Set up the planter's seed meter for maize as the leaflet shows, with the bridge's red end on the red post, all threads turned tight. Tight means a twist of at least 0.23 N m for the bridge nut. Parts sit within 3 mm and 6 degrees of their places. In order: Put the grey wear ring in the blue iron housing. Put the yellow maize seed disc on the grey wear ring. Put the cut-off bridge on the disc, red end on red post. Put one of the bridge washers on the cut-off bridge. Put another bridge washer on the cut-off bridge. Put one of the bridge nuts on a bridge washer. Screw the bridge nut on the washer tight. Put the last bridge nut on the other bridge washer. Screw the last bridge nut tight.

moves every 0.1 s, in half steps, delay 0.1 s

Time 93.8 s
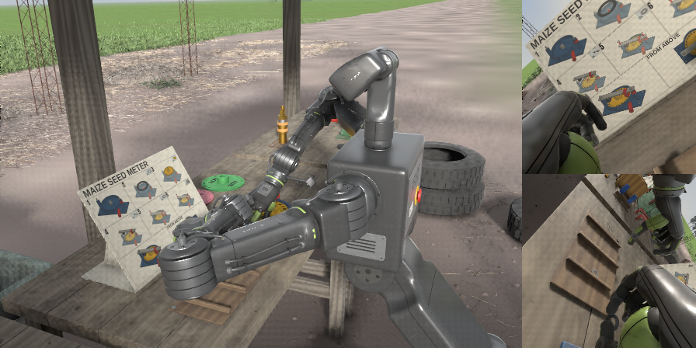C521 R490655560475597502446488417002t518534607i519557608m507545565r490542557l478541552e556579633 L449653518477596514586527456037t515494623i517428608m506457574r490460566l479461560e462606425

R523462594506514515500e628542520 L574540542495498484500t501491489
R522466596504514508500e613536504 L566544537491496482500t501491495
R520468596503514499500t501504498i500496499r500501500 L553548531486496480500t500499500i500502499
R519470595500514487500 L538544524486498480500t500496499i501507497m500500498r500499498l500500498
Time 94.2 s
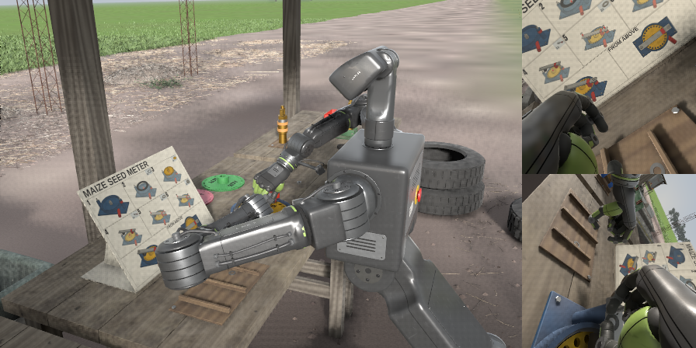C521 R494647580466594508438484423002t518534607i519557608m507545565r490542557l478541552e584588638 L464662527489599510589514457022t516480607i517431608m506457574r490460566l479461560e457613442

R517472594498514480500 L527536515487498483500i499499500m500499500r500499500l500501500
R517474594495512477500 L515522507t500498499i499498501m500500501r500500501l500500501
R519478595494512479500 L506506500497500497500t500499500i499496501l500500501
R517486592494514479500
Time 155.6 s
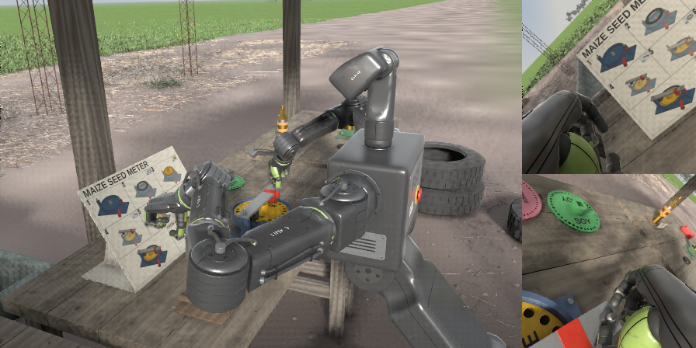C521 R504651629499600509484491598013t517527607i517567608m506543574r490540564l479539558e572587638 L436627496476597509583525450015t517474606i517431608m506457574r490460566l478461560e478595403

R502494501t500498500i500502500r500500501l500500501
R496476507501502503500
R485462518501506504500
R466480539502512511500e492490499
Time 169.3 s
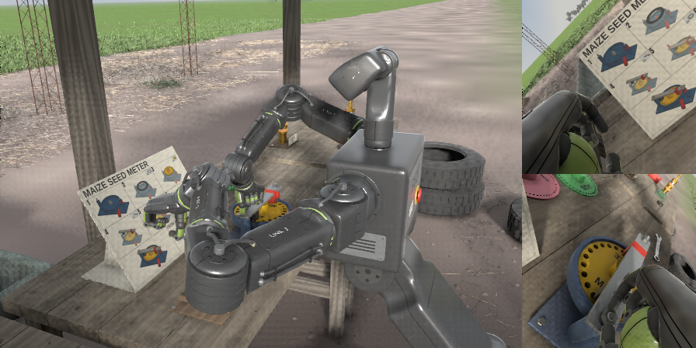C521 R480652575500600504528496596009t515530607i518562608m507545563r490543556l478542551e516572601 L436627495476597509583525450015t517474606i517431608m506457574r490460566l478461560e478595403

Rt502498499i500504500m500498507r500498506l500499503
Rm500498507r500500505l501498505
Rt501501499m500500506r500499503l500499503
R502498501500486500500m500500504r500500502
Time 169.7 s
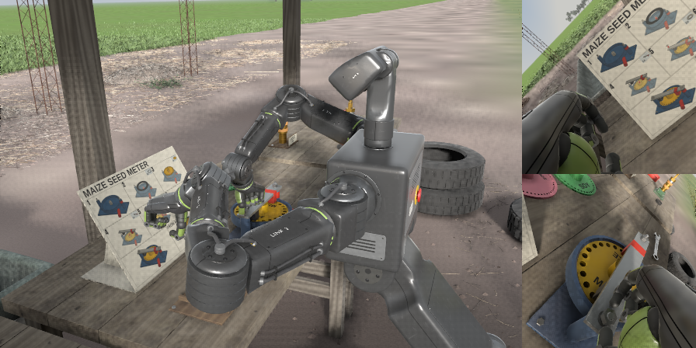C521 R480652575500600503528497596013t517526606i518567607m507543570r490541562l479540555e516572601 L436627495476597509583526450015t517474606i517431608m506457574r490460566l478461560e478595403

R501500503500460500500m500500503r500500502l500500502
R501498504500432500500r500500502e523480518
R503496505502408501500r500500502
R501496503501394503500r500500502l500500502e552474547
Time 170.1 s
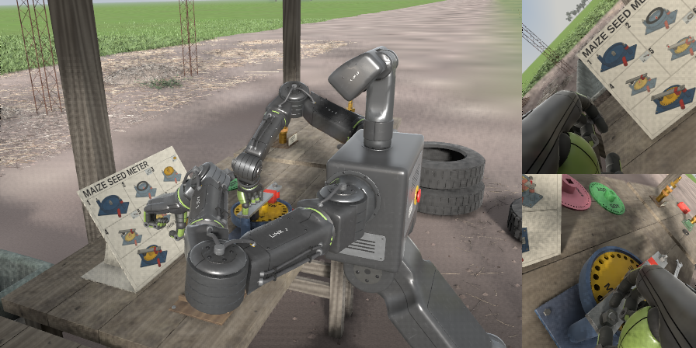C521 R480652576499600504491496600013t517527606i518567607m507543574r490541564l478540558e519570604 L436627495476597509583525450015t517474606i517431608m506457574r490460566l478461560e478596403

R501498503501390503500
R499498502502390501500r500499501e576492568
R499498502502388501500l501499501
R499496502501388503500e605528582
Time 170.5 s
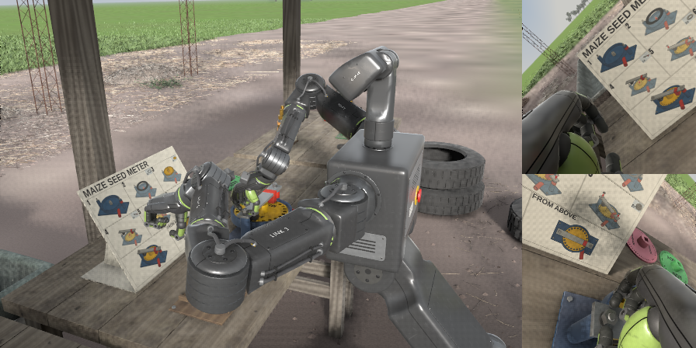C521 R479652576496600503420496560013t517527606i518567607m507543574r490540566l478540559e532567616 L436627495476597509583525450015t517474606i517431608m506457574r490460566l478461560e478596403

R499498502501390503500
R499498504501402503500e578508539
R499498502499426502500
R500498500497440501500
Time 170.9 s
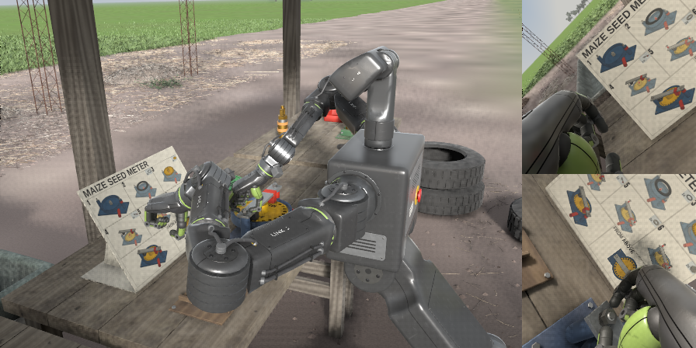C521 R479652576494600500401494489013t517527606i518567607m507543574r490540566l479539560e551570628 L437627496476597509583525450015t517474606i517431608m506457574r490460566l478461560e478596403

R501498498497446501500e501454479
R500498500499452502500e487446468
R497496501499462502500e489472482
R497496501499470502500e501510504
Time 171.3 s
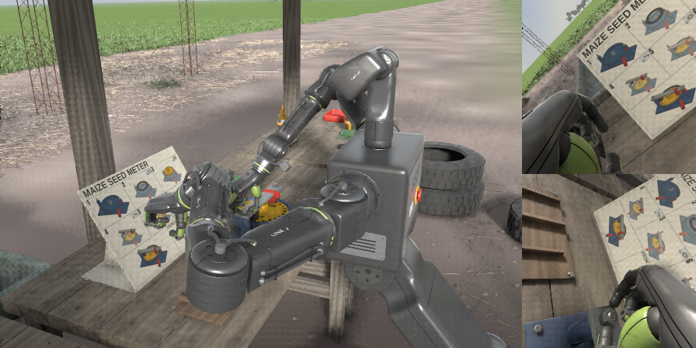C521 R479652576494600497412494453013t517527606i518567607m507543574r490540566l479539560e553562625 L436627495476597509583525450015t517474606i517431608m506457574r490460566l478461560e478595403

R500498500499472502500
R503500499500472500500
R504498499500472500500
R504498499500472500500e511562525
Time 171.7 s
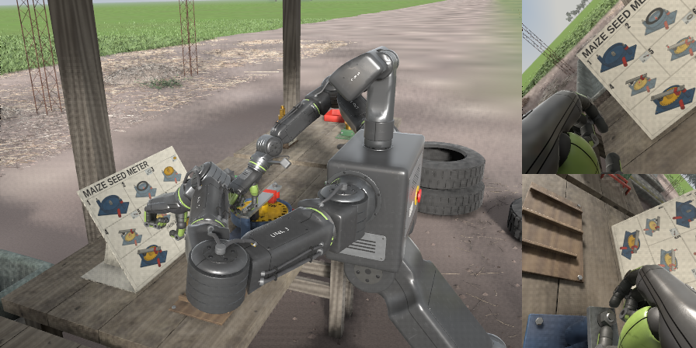C521 R478651575495600495423493436013t517527606i518567607m507543574r490540566l479539560e555569629 L436627496476597509583525450015t517474606i517431608m506457574r490460566l478461560e478596403

R503498499500472500500
R503498499500468500500e501558515
R501498498499446502500e486576510
R502500501499422502500t501501500i500499500
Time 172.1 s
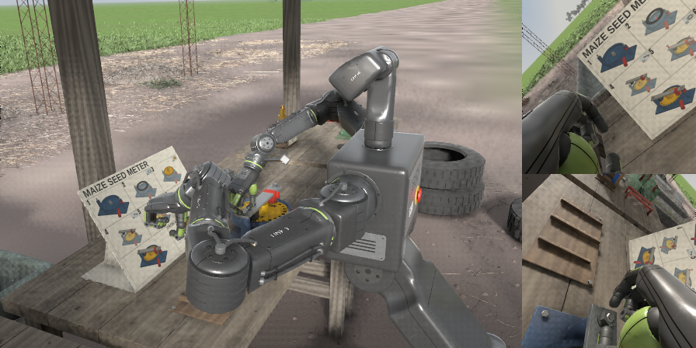C521 R479651575496600494441493420013t517527606i518567607m507543574r490540566l479539560e556582634 L436627495476597509583526450015t517474606i517431608m506457574r490460566l478461560e478596403

R503498499497418501500t501505500i500496500
R501496496497426501500i500496500
R501498496500450500500t500504500i500496500
R503498497500476500500i501496500
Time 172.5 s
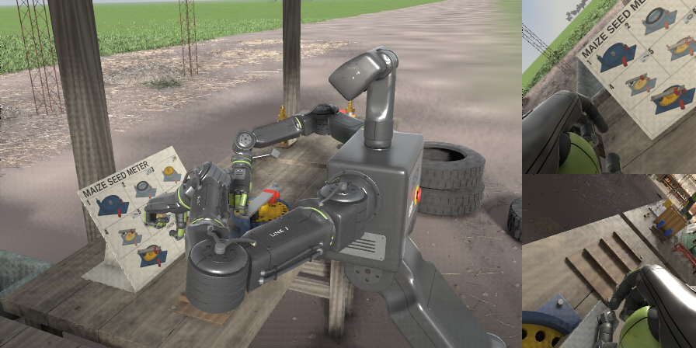C521 R479651575499600491493491401007t518531606i518563607m507543574r490540566l479539560e546593632 L436627496476597509583525450015t517474606i517431608m506457574r490460566l478461560e478596403

Rt499497500i500496500
Rt500498499i499500500
Rt500504498i500497498m500500499r500501499l500501498
Rt501510496i501492496m500500497r500500497l500500497
R502498501500508500500t501511496i502490495l501500497
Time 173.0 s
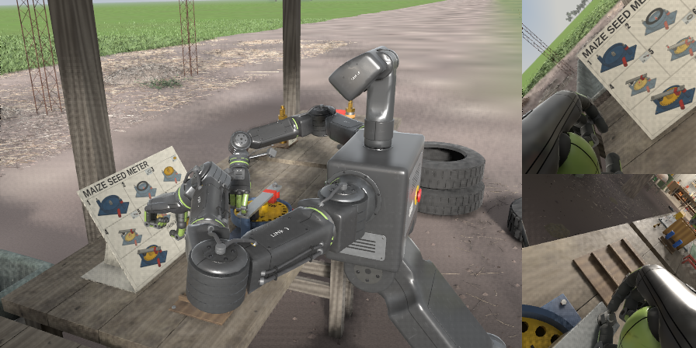C521 R479651574500600491498491400007t517530606i518560607m507543574r490540566l479539559e544594630 L436627495476597509583526450015t517474606i517431608m506457574r490460566l478461560e478596402

R502498501500530500500m500500497r500500497l501500497
R501500503500554500500t501511495i502490495m500500497r500500497e544486519
R501500503502572501500m500500497r500500497l500500498
R501500503502582501500m500500497r500500497l500500498e552456513
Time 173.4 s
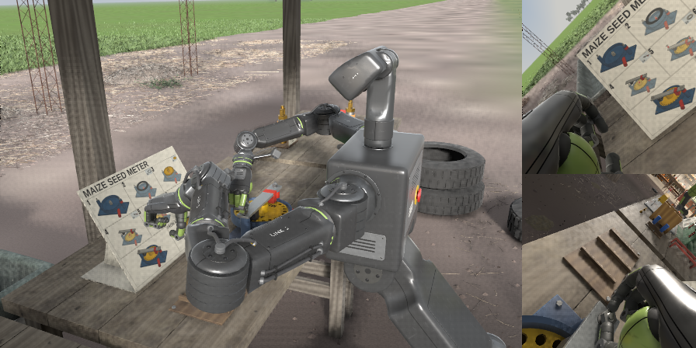C521 R479651575498600491477491403005t517532606i518560607m507543570r490540562l479539556e549593633 L436627496476597509583525450015t517474606i517431608m506457574r490460566l478461560e478595402

R501500503499578502500
R501500503499562502500m500500497r500501497l500501498e524446498
R501500503500550500500
R501500503499546497500e504462493
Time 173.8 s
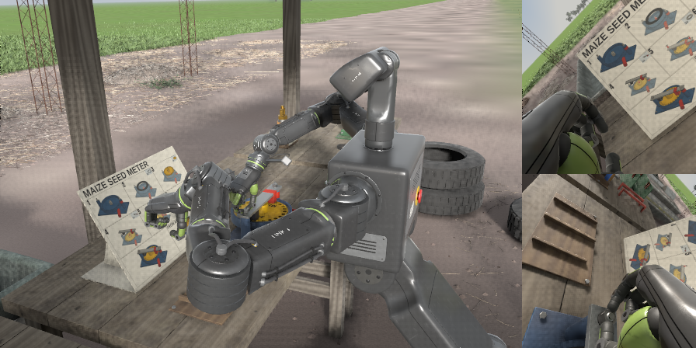C521 R479651575493600494430491429004t517532606i518560607m507543566r490540559l479540553e558583634 L437627495476597509583526450015t517474606i517431608m506457574r490460566l478461560e478596403

R502500501498546499500m500501498r499501499l500501499e503484497
R504500501500550500500
R504500501500556500500
R501500503500558500500m500501499r500501499l500501499
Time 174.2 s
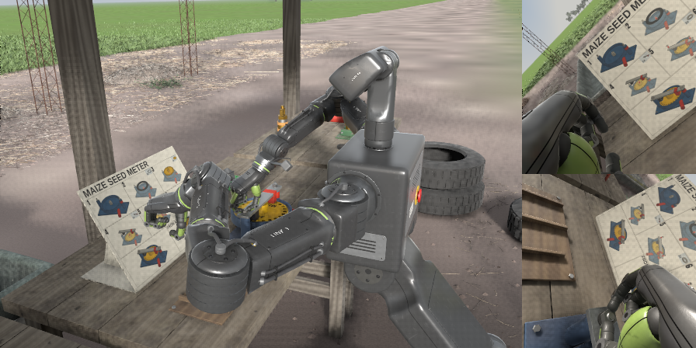C521 R479651575492600496410492457005t517532606i518560608m507544564r490541557l478541552e559577633 L436627496476597509583525450015t517474606i517431608m506457574r490460566l478461560e478596403

R501500503500560500500
R503500503500576500500
R503500503500594500500e421508471
R504500501499606502500
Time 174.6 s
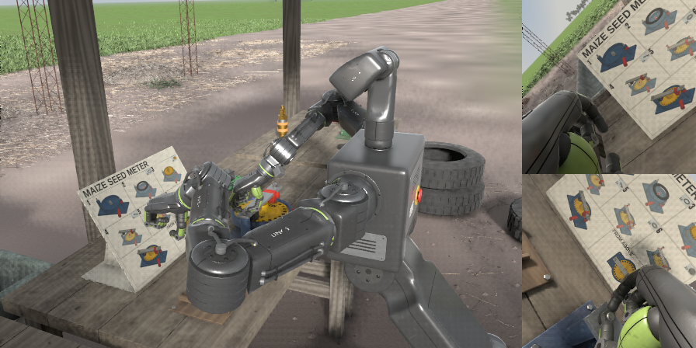C521 R479651576492600500400492503005t517532606i518560608m507545563r490542556l478542551e553582633 L436627495476597509583525450015t517474606i517431608m506457574r490460566l478461560e478596403

R504498501499612502500e385500436
R504498501500614500500
R504500499501612498500e400482415
R504500499501612498500e414450404
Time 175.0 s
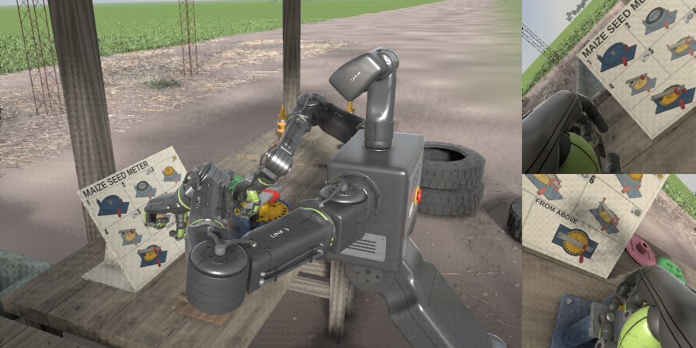C521 R480651576494600506433491573005t517532606i518560608m507545563r490542556l478542551e531583621 L436627495476597509583525450015t517474606i517431608m506457574r490460566l478461560e478596403

R506500500501612498500t502509496i502490495r500501500e434434402
R506498500500600500500t501504498i501495498e455456421
R504498499500582500500t500499500i499500500r500499500
R504498499498550499500t500497501i499503500r500499500
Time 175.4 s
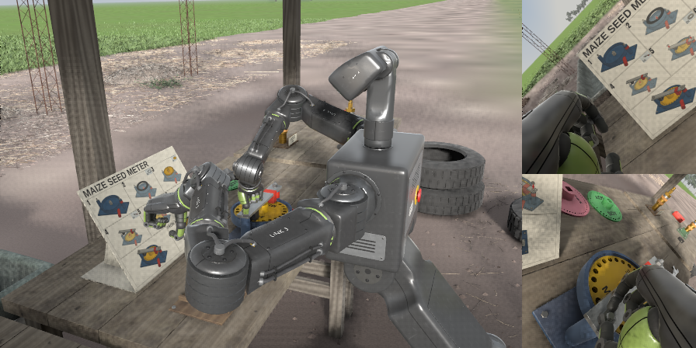C521 R480651576500600509506491599005t517532606i519560608m507545563r490543556l478542551e516573602 L436627495476597509583525451015t517474606i517431608m506457574r490460566l478461560e478595403

Rt499495501i499505500
Rt500495501
R503498499500500500500t500498499i500504500m500500501
Ri500502500m500499505r500498503l500499501
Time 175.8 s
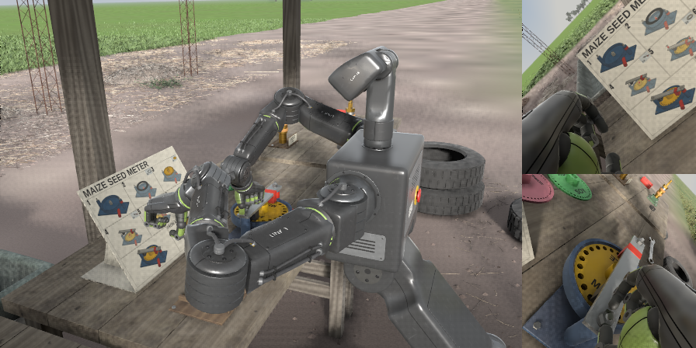C521 R481651576502600508527491596012t517527607i518564608m507545563r490542556l478542551e515574600 L436627496476597509583525450015t517474606i517431608m506457574r490460566l478461560e478595403

Rm500499506r500499506l501498505
R501500503500482500500m500500506r500499505l500498504
R503500503500460500500m500500506l501499506
R503498503500434500500m500499505r500500502
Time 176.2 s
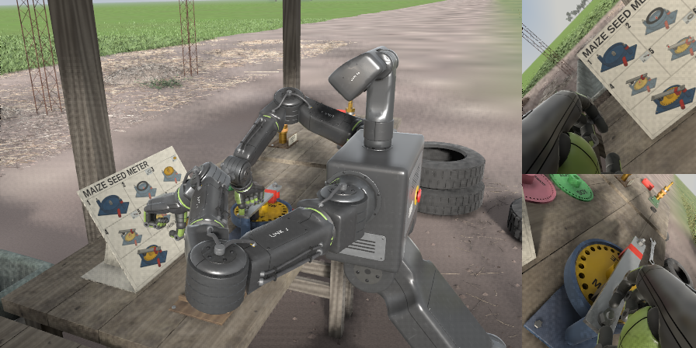C521 R480651575502600509523491597013t517527606i518566608m507544569r490540561l478540555e515574600 L436627495476597509583525450015t517474606i517431608m506457574r490460566l478461560e478596403

R501496504500412500500r500500502l501499503e535470533
R501498504500400500500r500500502l500500502
R501498503499398502500r500500502l500500501e560478554
R499498502499398502500r500500502
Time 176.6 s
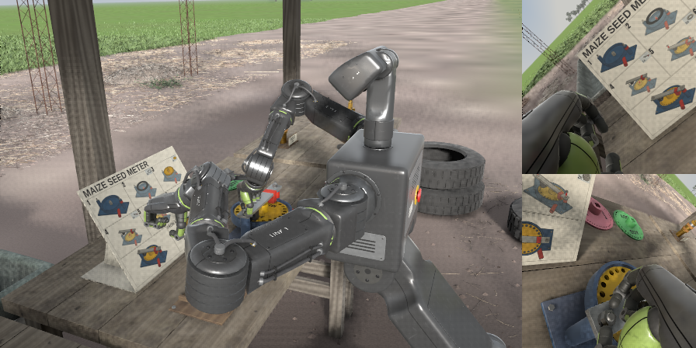C521 R480651576497600508463491593013t517527606i518566608m507543574r490540564l479539559e522569607 L436627495476597509583526450015t517474606i517431608m506457574r490460566l478461560e478595403

R499496502500398500500
R499498502500398500500r500500501e598522579
R499498502500398500500
R499498502500400500500
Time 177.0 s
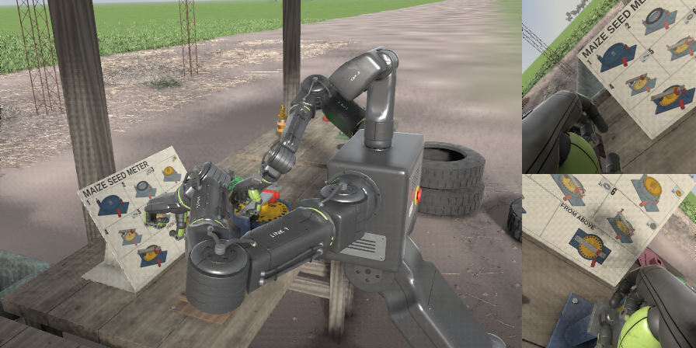C521 R479651576493600504409492541013t517527606i518566608m507543574r490540566l479539559e540569622 L436627495476597509583525450015t517474606i517431608m506457574r490460566l478461560e478596403

R499498502500402500500e571488526
R497498501497422501500
R496496501497452503500
R498496499499470502500
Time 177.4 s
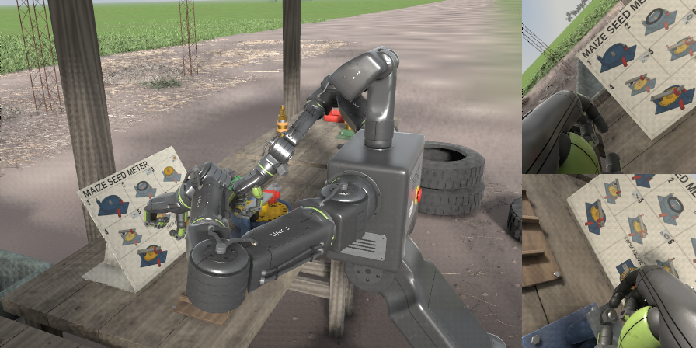C521 R479652575492600498404492474013t517527606i518566608m507543574r490540566l479539559e554568629 L437627496476597509583525450015t517474606i517431608m506457574r490460566l478461560e478596403

R502498501500476500500
R502498501501478498500e489472482
R502498501500478500500e491488489
R499498502500478500500e499504502
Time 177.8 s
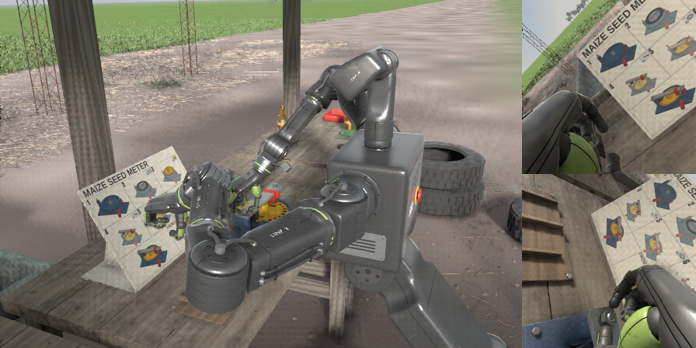C521 R479651575493600496411492455013t517527606i518566608m507543574r490540566l479539559e553562625 L436627495476597509583525450015t517474606i517431608m506457574r490460566l478461560e478596403

R500498500500478500500
R501500498500474500500
R503500499500464500500
R504498499500452500500e516610541
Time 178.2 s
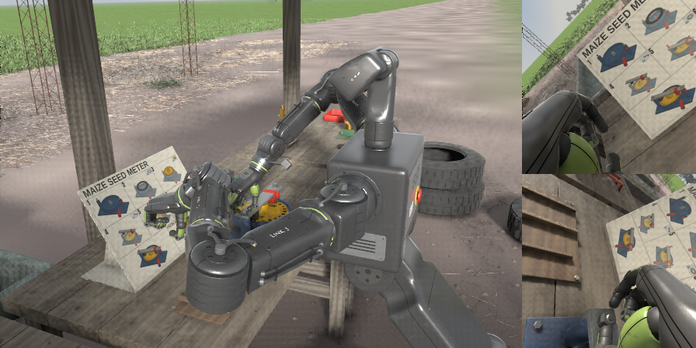C521 R478651575493600495420492440013t517527606i518566608m507543574r490540566l479539559e554567628 L436627495476597509583525450015t517474606i517431608m506457574r490460566l478461560e478596403

R504498501500444500500
R502498501500438500500
R499498496499420502500
R502498494499404502500
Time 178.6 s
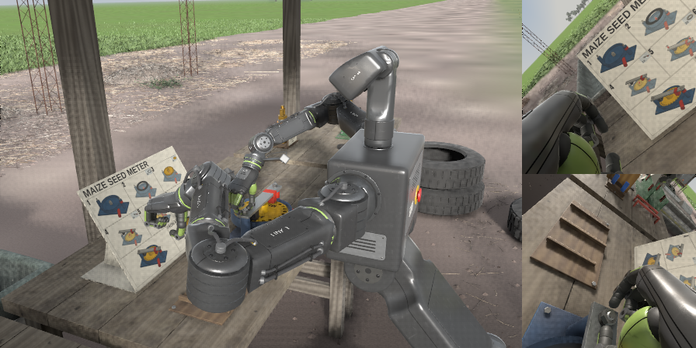C521 R479651575496600493449492414013t517527606i518566608m507543574r490540566l479539559e554586634 L436627496476597509583525450015t517474606i517431608m506457574r490460566l478461560e478595403

R502498494500398500500e413526462
R503498497500396500500 Le501498498
R503498497500396500500
R503496497500402500500t500505500i500495500
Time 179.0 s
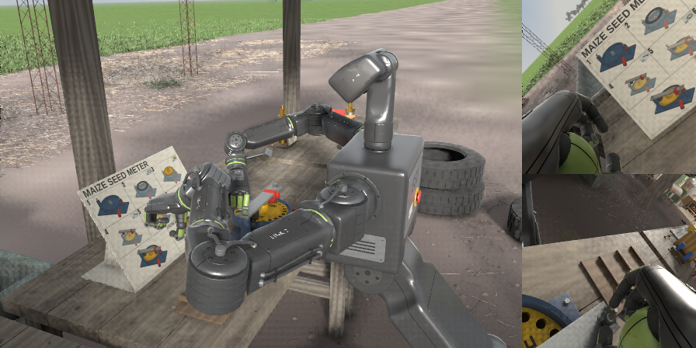C521 R479652574502600491520491402013t517527606i518566608m507543574r490540566l479539559e538593627 L436627496476597509583525450015t517474606i517431608m506457574r490460566l478461560e478596403

R505502497503420499500
R504498499504444499500i500495500
R506498502502470501500t500498500
R506498502502490501500t500501498i500498498
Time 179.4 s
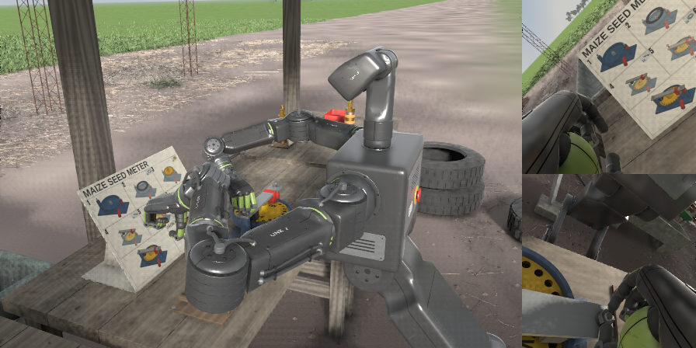C521 R479651574507600493571490430007t517530607i518562608m507543574r490540566l479539559e524595617 L436627495476597509583525450015t517474606i517431608m506457574r490460566l478461560e478595402

Rt501506497i501495497m500500497r500500497l500500498e499494497
Rt501510495i502492495l501500497
Rt501510496m500500497r500500497
R504498501502508501500t501511495i501491496m500500497r500500497l501501497
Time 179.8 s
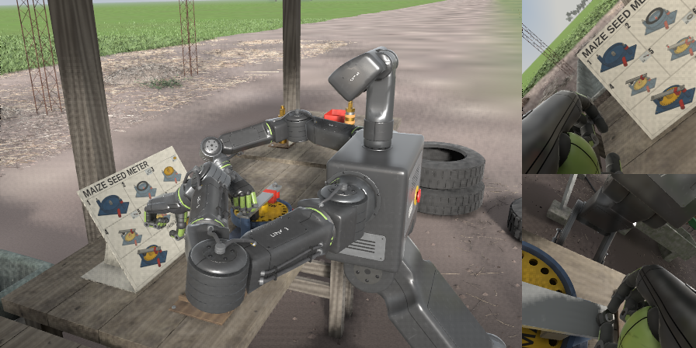C521 R479651574507600494574491433005t517531606i519559606m507543571r490540564l479539558e523594616 L436627495476597509583525450015t517474606i517431608m506457574r490460566l478461560e478595402

R504498501502534501500m500500497r500500497
R502500501500564500500i502490496m500500497r500500497l500500498e546494539
R503500503500590500500m500500497r500500497l500500498 Le499496502
R503500503500606500500
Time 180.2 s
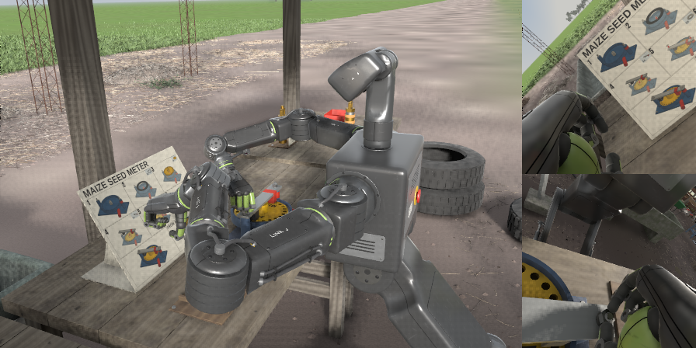C521 R479651574505600493556491418005t517532607i518559607m507543568r490540560l479540555e528593620 L436627495476597509583525450015t517474606i517431608m506457574r490460566l478461560e478596402

R503500503500612500500i501490495m500500497r500501498l500501498
R505500504499610502500
R506500502499600502500e580470531
R504502501500592500500m500501499r499501499l500501499
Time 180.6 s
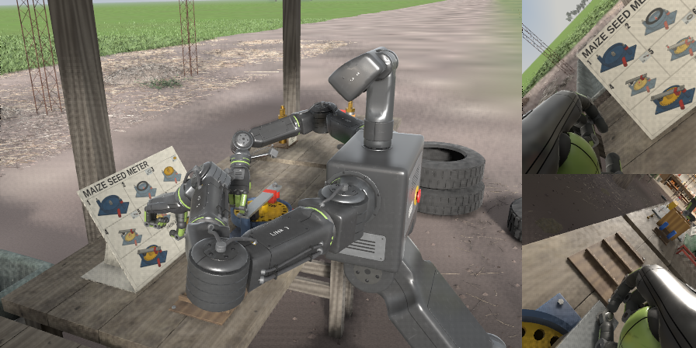C521 R478651575498600492481492402004t517532607i518559608m507543564r491541558l479541552e547591632 L436627496476597509583525450015t517474606i517431608m506457574r490460566l478461560e478595402

R504500501500576500500
R504500499499556502500
R503500497499542502500m500501499r500502499e508446490
R503500499500538500500e496432482
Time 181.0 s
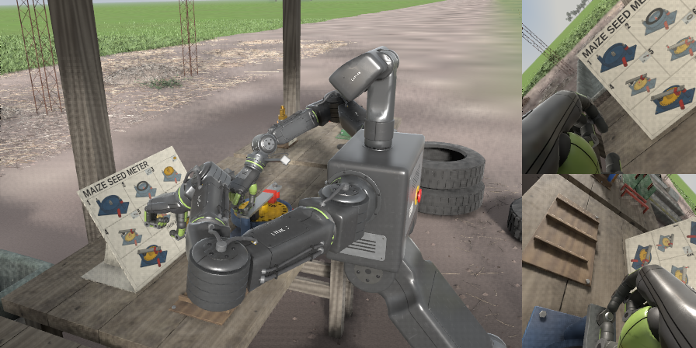C521 R478651575494600494432492427005t517532607i518560608m507544563r490541557l478542551e557582634 L436627496476597509583525450015t517474606i517431608m506457574r490460566l478461560e478595402

R504500499500538500500
R505500497500538500500e496464486
R505502497498540499500e506516506
R505502497498550499500e508554520
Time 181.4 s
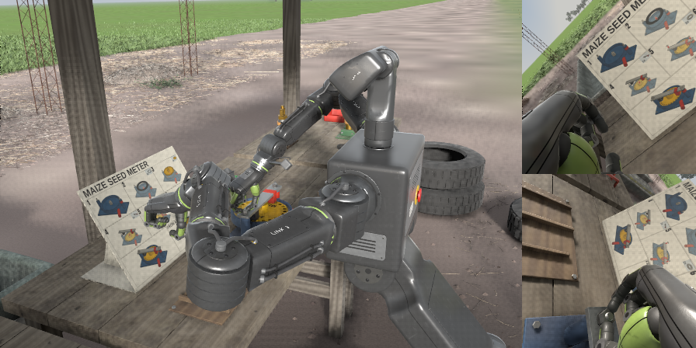C521 R478651576493600496415492449005t517532607i518560608m507545562r490543556l478542551e556570630 L436627495476597509583525450015t517474606i517431608m506457574r490460566l478461560e478595402

R505500497500556500500e503566522
R504500499499560502500e488560511
R504500499499574502500
R503500497500592500500
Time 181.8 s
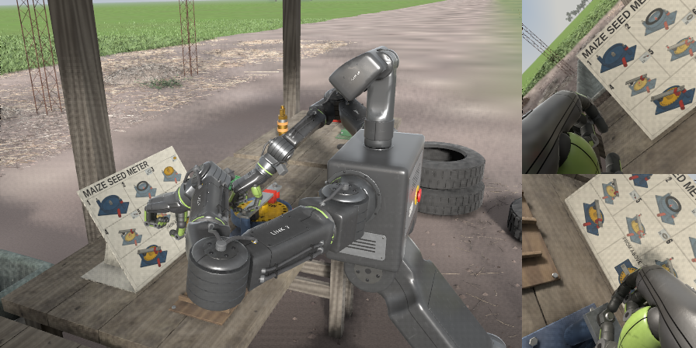C521 R479651576492600498401492485005t517532607i518560608m507545562r490543556l478542551e557582634 L436627496476597509583525450015t517474606i517431608m506457574r490460566l478461560e478594402

R503500497500606500500e395504456
R503500497500610500500e381494434
R503500497500612500500e383494422
R503500497502612501500e395490416
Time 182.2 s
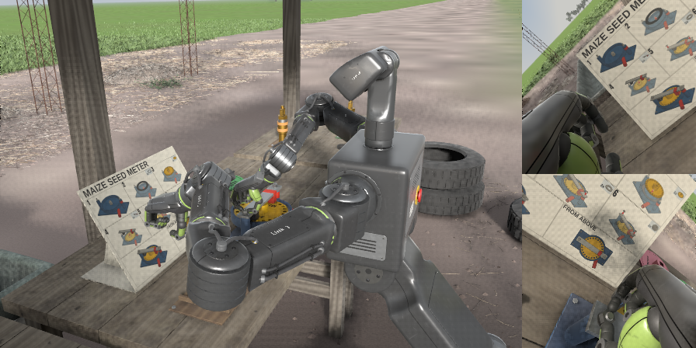C521 R480651576493600504417492556005t517532607i518560608m507545562r490543556l478542551e537583626 L437627496476597509583525450015t517474606i517431608m506457574r490460566l478461560e478595403

R504500495501612498500e411466407
R503500497501612498500t502509496e430442402
R501500496500602500500t501504498i501495498e449456419
R501500496502584501500t500499500i500499500
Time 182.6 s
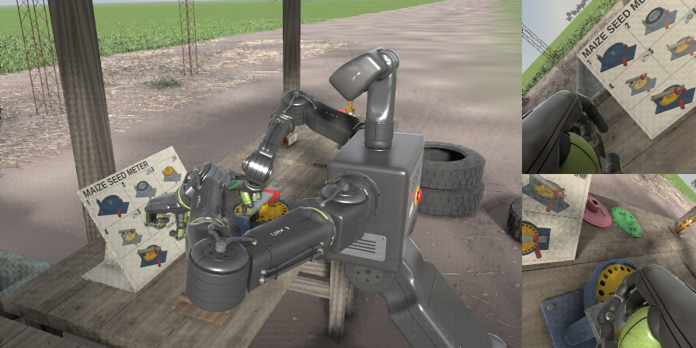C521 R480651576499600508485492599005t517532607i518560608m507545562r490543556l478542551e519576607 L436627495476597509583525450015t517474606i517431608m506457574r490460566l478461560e478595403

R503500499500554500500t500497501i500502500
R502500501498524499500t500495501i500504500
Rt500494501i499506499m500499503r500499502l500499502
Rt500497499i499505500m500498507r500499504l501498503
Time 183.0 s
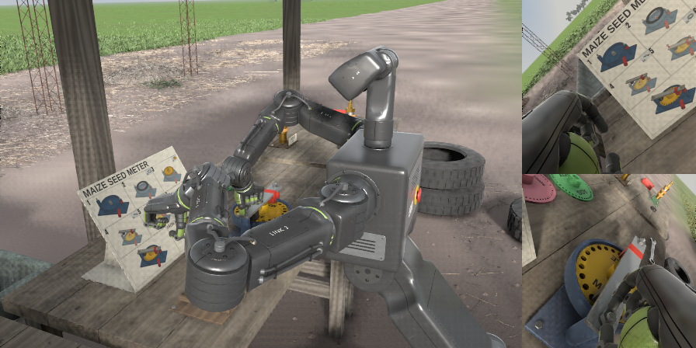C521 R480652576502600508527491596009t516529607i518562608m507545562r490543556l478542551e514576601 L436627495476597509583525450015t517474606i517431608m506457574r490460566l478461560e478594403

Rt501500499m500499508r500497505l501498506
Rm500499507r500499506l500500504
R502498501500496500500m499500505l500500503
R501498503500474500500i500499500r500501503l500500502
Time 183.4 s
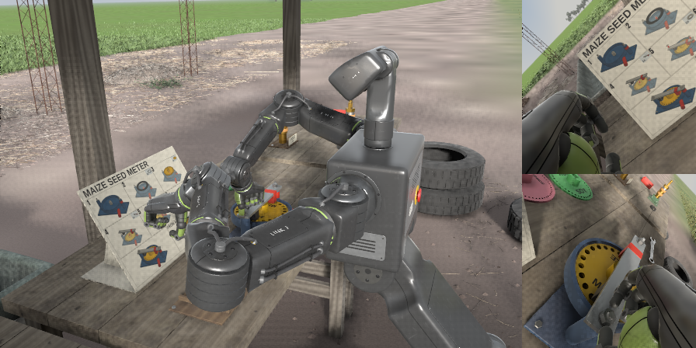C521 R480652575502600508527491596013t517527607i517567608m507543571r490540562l479540557e514576601 L436627495476597509583525450015t517474606i517431608m506457574r490460566l478461560e478594402

R503498503500450500500r500500502
R503498503500424500500e528474524
R501498503500406500500r500499501l500499501
R501496504502400501500e552474547
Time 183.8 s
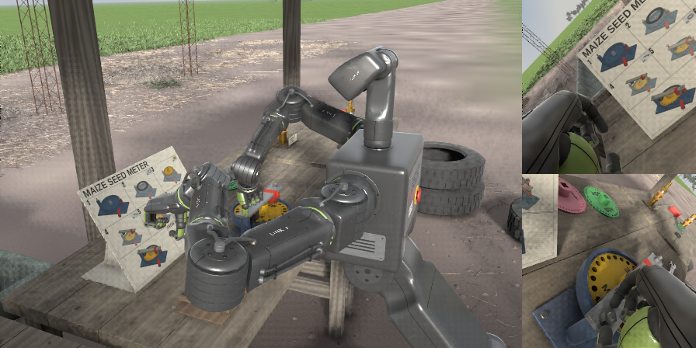C521 R480652576500600508493492599012t517527607i517567608m506543573r490541565l478540559e518573604 L436627495476597509583525450015t517474606i517431608m506457574r490460566l478461560e478595402

R501498504499398502500r500500501
R499498502500398500500e577486566
R499498502500400500500l501500500
R499498502500398500500e602524579
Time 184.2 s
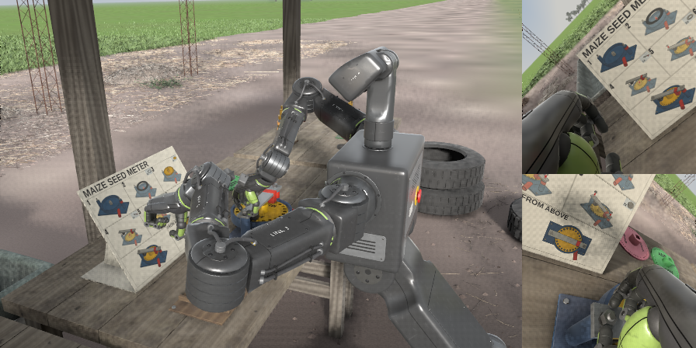C521 R479652576494600506426492567012t517527607i517567608m506543573r490540566l478539559e531569616 L436627496476597509583525450015t517474606i517431608m506457574r490460566l478461560e478595403

R499498502500398500500m500500501
R499498502500400500500
R499498502497406501500e559478514
R497498501497434501500
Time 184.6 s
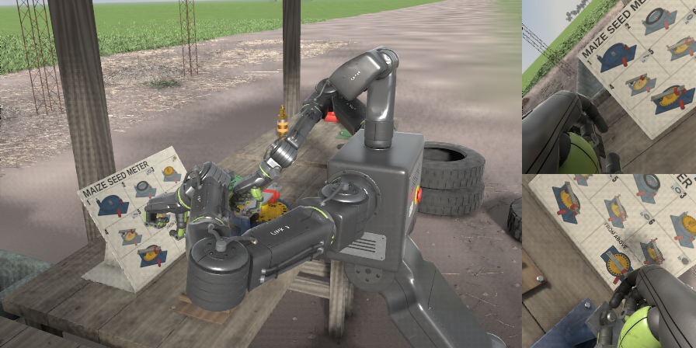C521 R479652576493600501400493497012t517527606i517567608m506543574r490540566l479539559e551572629 L436627496476597509583525450015t517474606i517431608m506457574r490460566l478461560e478594402

R496496501499462502500
R498498499500474500500
R502498501498478499500
R502498501498478499500e491474484
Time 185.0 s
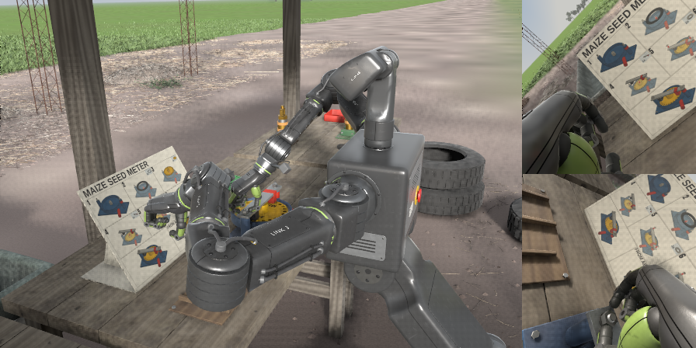C521 R479652575492600497408492461012t517527606i517567608m506543574r490540566l479539559e554564627 L436627495476597509583525450015t517474606i517431608m506457574r490460566l478461560e478595402

R501498503500478500500e497496497
R501498503502476501500e502512507
R500498500500476500500
R501500498500472500500
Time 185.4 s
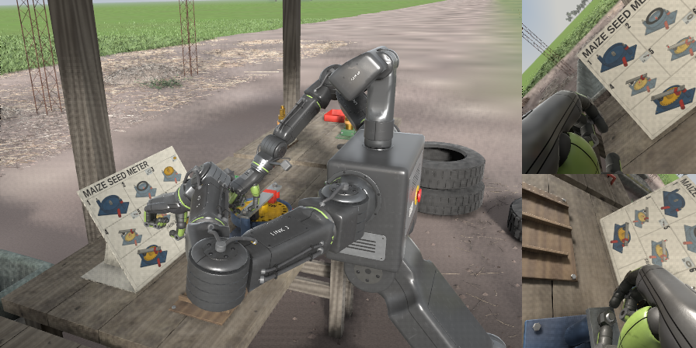C521 R478651575493600496416492446012t517527606i517567608m506543574r490540566l479539559e553562626 L436627495476597509583525450015t517474606i517431608m506457574r490460566l478461560e478595402

R503500499500460500500e518600542
R503498499500448500500e509608535
R504498501500444500500
R502498501499432502500
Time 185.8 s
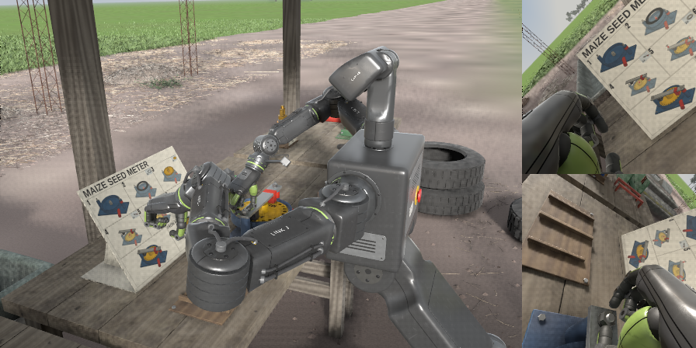C521 R478652575495600494435492425012t517527607i517567608m506543574r490540566l479539559e556581633 L436627496476597509583525450015t517474606i517431608m506457574r490460566l478461560e478595402

R499498496499412502500
R500498494500400500500e423536472
R502498494500396500500
R504498495500396500500e408512448
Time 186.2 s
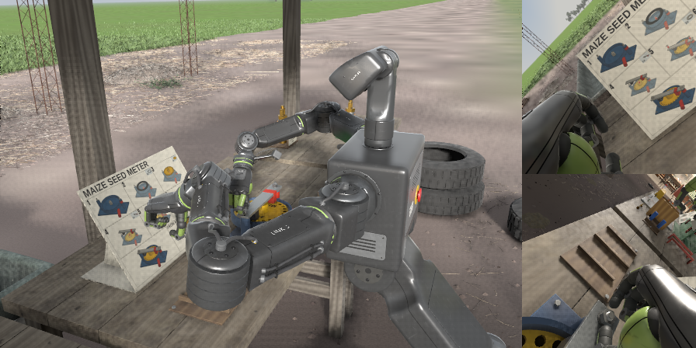C521 R478652575499600491489491401012t517527607i517567608m506543574r490540566l479539559e545592631 L436627496476597509583525450015t517474606i517431608m506457574r490460566l478461560e478594402

R505498497500396500500t500501500i500499500
R507498498502408501500t500505500i501495500e424500443
R506498500502426501500 Le497506501
R504498501503454499500t500504500i501495500
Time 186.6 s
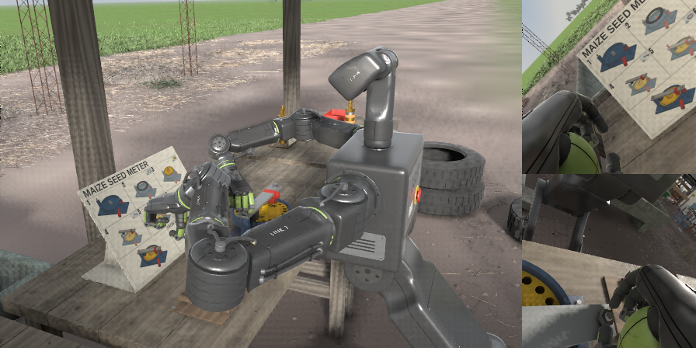C521 R479651574505600492559490420010t517529607i518565608m506543574r490540566l479539559e527594620 L436627495476597509583525450015t517474606i517431608m506457574r490460566l478461560e478594402

R504500501503482499500t500498500
R504498501502496501500t500500498i500498498m500501499r500500499
Rt500505497i500495497m500500497r500500497l500500498
Rt501509496i501493496
